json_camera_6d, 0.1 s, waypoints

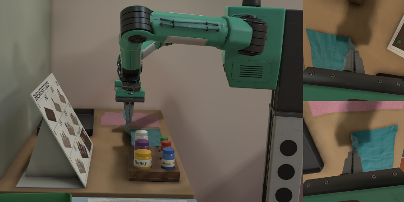R -109 26 2103, -4 98 20, 99 2 11, 2. L -89 72 1875, -5 98 19, -99 -3 -12, 2. Base. Camera 547, 4 -98 -19
{"right": {"position": [-0.109, 0.026, 2.103], "rotation": [-0.106, -0.199, 0.974, 0.994, 0.020, 0.112], "gripper": 0.002}, "left": {"position": [-0.089, 0.072, 1.875], "rotation": [0.114, 0.198, -0.974, -0.992, -0.029, -0.122], "gripper": 0.002}, "base": [0.000, 0.000, 0.000]}

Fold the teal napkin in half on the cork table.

{"right": {"position": [-0.109, 0.026, 2.103], "rotation": [-0.105, -0.198, 0.975, 0.994, 0.013, 0.109], "gripper": 0.001}, "left": {"position": [-0.089, 0.072, 1.876], "rotation": [0.123, 0.197, -0.973, -0.991, -0.022, -0.129], "gripper": 0.000}, "base": [0.000, 0.000, 0.000]}
